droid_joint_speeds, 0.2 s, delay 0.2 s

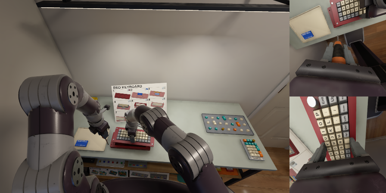R joints -37 57 33 51 0 39 -50, 452 107 951, 0 0 -100, -100 6 0, 74. L joints 12 8 36 110 0 27 138, 364 256 1113, 0 0 -100, -49 -87 0, 30. Torso joints 891. Base. Head 4 45. Camera 24 8 1769, 70 4 -71, 6 -100 0

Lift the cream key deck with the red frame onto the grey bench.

[0.24, -0.17, 0.13, 0.18, 0.02, -0.14, 0.02, 0.31, 0.00, 0.00, 0.00, 0.00, 0.00, 0.00, 0.00, 1.00, 0.000, 0.000, 0.000, 0.00, 0.00, 0.00]
